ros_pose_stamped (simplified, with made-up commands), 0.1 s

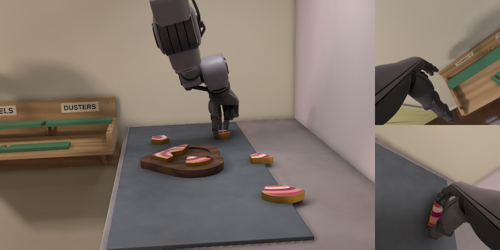R 531 -428 32, 0 0 -100, 94 -34 0, 73, tips 15 2 125, 24 90 126, 5 91 126, -11 40 66, -27 38 60. L 592 425 264, 0 0 -100, -100 0 0, 96, tips 15 12 123, 26 -105 124, 5 -106 125, -16 -106 122, -40 -102 103. Camera -958 -253 404, 97 -5 -23, -6 -100 -4
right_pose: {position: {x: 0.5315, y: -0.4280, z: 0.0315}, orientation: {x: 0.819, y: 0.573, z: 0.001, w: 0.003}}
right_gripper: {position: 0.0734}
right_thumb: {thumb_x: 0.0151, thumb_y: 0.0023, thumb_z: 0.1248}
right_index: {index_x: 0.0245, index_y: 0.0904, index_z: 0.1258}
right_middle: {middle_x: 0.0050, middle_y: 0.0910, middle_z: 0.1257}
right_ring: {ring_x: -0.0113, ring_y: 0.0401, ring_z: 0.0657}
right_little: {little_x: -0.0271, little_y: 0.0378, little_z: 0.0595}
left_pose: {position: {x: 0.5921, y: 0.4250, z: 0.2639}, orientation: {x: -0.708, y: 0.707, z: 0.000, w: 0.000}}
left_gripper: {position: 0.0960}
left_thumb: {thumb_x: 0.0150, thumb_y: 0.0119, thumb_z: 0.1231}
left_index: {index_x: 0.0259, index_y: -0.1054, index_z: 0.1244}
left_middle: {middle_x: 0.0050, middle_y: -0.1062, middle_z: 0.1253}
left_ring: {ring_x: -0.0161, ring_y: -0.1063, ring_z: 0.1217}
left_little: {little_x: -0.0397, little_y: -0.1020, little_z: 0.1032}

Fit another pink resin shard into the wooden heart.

right_pose: {position: {x: 0.5315, y: -0.4280, z: 0.0285}, orientation: {x: 0.819, y: 0.573, z: 0.001, w: 0.003}}
right_gripper: {position: 0.0551}
right_thumb: {thumb_x: 0.0151, thumb_y: 0.0123, thumb_z: 0.1248}
right_index: {index_x: 0.0235, index_y: 0.0804, index_z: 0.1258}
right_middle: {middle_x: 0.0050, middle_y: 0.0799, middle_z: 0.1257}
right_ring: {ring_x: -0.0115, ring_y: 0.0400, ring_z: 0.0658}
right_little: {little_x: -0.0274, little_y: 0.0377, little_z: 0.0590}
left_pose: {position: {x: 0.5921, y: 0.4250, z: 0.2638}, orientation: {x: -0.708, y: 0.707, z: 0.000, w: 0.000}}
